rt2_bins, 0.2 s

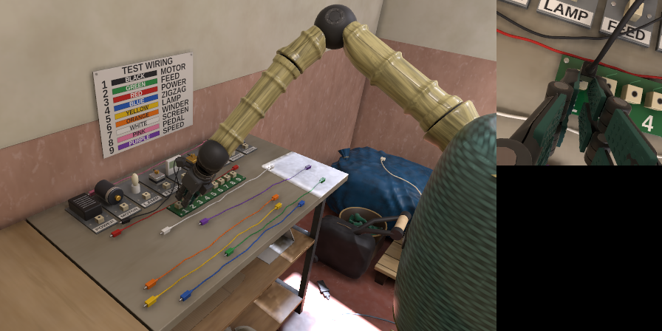R 837 -93 57, 49 -10 -87, -20 -98 0, 12. Base. Camera 238 750 773, 36 -79 -50, -89 -46 7

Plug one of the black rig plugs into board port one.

0 128 128 123 128 128 128 255 128 128 128
